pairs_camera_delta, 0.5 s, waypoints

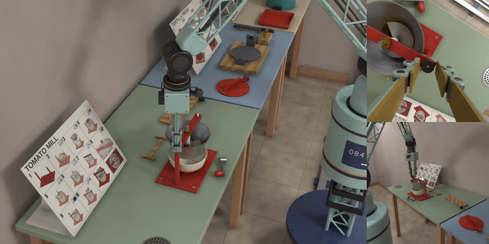R -23 71 1709, -1 81 59, 1 59 -81, 38. Base. Camera 1270, 0 -81 -59

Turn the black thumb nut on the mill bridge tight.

position x=+0 y=+0 z=+0 rotation rx=+0.0 ry=-0.1 rz=-0.1 grip=-21
